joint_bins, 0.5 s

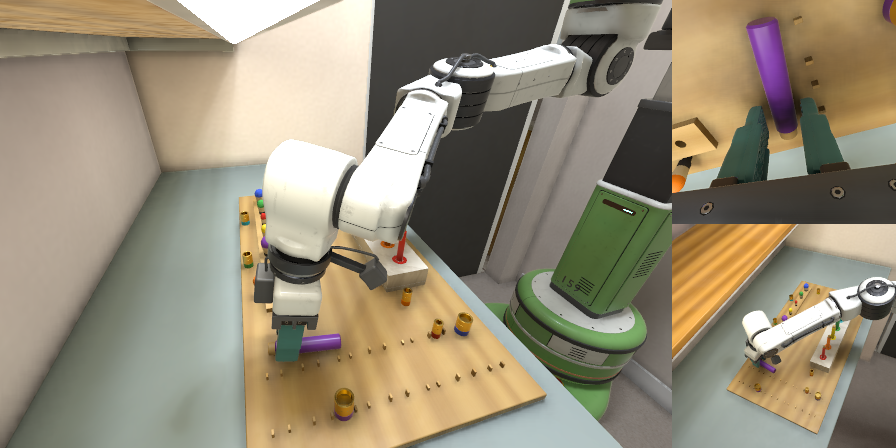R joints -6 85 -101 45 86 -74 61, 1014 257 956, 16 -2 -99, 14 99 0, 30. Torso joints 466. Camera 1030 531 1293, -24 -83 -51, -96 28 1

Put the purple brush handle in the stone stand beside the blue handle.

126 126 127 123 129 130 126 0 128
